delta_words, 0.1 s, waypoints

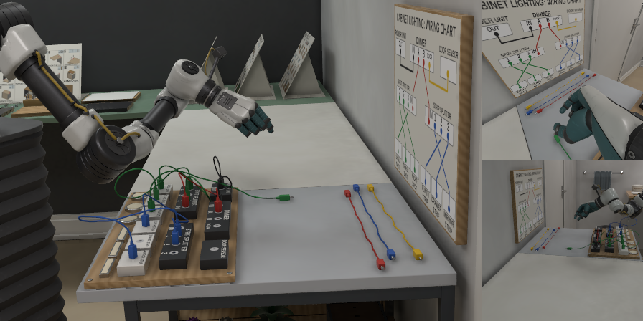R 36 350 1636, 57 72 40, 59 -1 -81, 11, tips 15 28 124, 15 66 125, 6 44 74, -10 41 66, -21 39 60. Base. Camera 1363, -1 25 97, 100 6 0

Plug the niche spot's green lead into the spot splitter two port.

R down 18 away 8 tipaway 2 cw 8 tipleft 2 open 1t500500500i501500500m500499500r500500500l501500499 B500500500
